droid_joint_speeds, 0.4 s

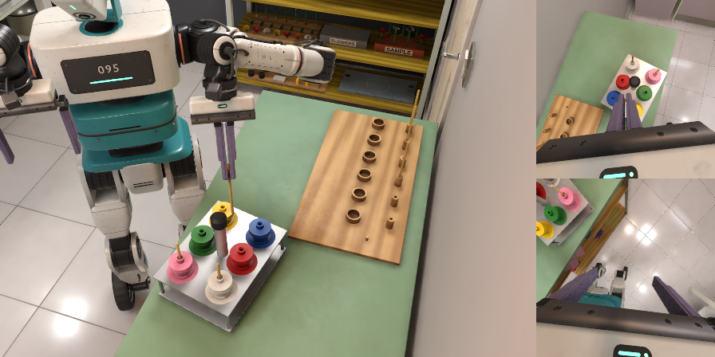R joints 131 41 -96 113 -53 98 -107, 341 -150 317, 0 0 -100, 0 -100 0, 128. L joints 93 54 -61 118 86 -104 56, 464 231 286, 40 -3 -91, -9 -100 0, 5. Torso joints 398. Base. Camera 1232 155 1055, -68 14 -72, 21 98 -1

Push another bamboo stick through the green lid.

[0.00, -0.01, 0.00, 0.00, 0.00, -0.01, 0.01, 0.00, 0.18, -0.45, -0.35, -0.15, -0.09, 0.14, 0.33, 1.00, 0.003, 0.000, 0.000, 0.000]
